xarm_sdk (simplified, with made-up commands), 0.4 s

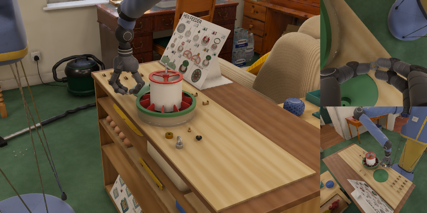R 548 -77 38, 0 1 -100, -73 69 0, 11, tips 0 -19 159, 15 15 160, -15 13 160. Base. Camera 66 -1439 706, 38 81 -46, 90 -43 -1
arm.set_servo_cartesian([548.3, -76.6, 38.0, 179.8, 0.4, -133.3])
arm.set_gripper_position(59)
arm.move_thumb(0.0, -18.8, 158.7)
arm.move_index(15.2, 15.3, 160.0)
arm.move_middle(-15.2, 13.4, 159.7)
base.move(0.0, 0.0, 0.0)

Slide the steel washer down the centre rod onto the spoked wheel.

arm.set_servo_cartesian([575.8, -124.5, 125.4, 179.9, 0.2, -126.9])
arm.set_gripper_position(0)
arm.move_thumb(0.0, -16.7, 157.1)
arm.move_index(15.2, 13.1, 158.8)
arm.move_middle(-15.2, 11.4, 158.7)
